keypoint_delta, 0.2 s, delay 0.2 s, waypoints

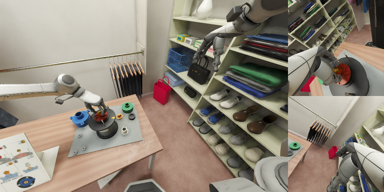R 261 173 400, 0 100 0, -13 0 99, 104, tips 9 -10 133, 25 112 135, 7 113 135, -11 113 131. L -282 480 369, 0 100 0, -100 0 6, 31, tips 15 -27 134, 26 -74 136, 7 -75 135, -11 -43 71. Base. Camera 700, 0 68 73, 100 0 0

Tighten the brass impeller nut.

R501500500500501500500500500 L499500500508501502491501499t501496500i500506500m500505500r500500500 B500500500
